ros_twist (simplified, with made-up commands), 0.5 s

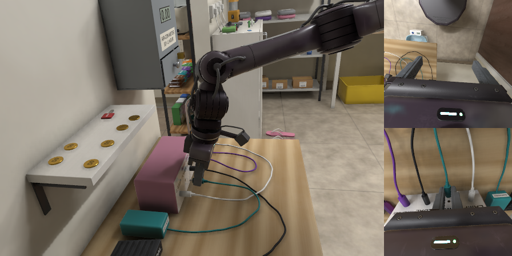R 624 -246 48, 21 0 -98, 1 100 0, 12. L 298 77 362, 0 0 -100, 0 100 0, 110. Base. Camera 467 348 489, 23 -87 -44, -97 -21 -10

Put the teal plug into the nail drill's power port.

right_twist: {linear: {x: 0.012, y: -0.002, z: 0.001}, angular: {x: 0.00, y: 0.00, z: 0.00}}
right_gripper: {position: 0.000}
left_twist: {linear: {x: 0.000, y: -0.001, z: 0.000}, angular: {x: 0.00, y: 0.00, z: 0.00}}
left_gripper: {position: 0.110}
cmd_vel: {linear: {x: 0.000, y: 0.000}, angular: {z: 0.000}}
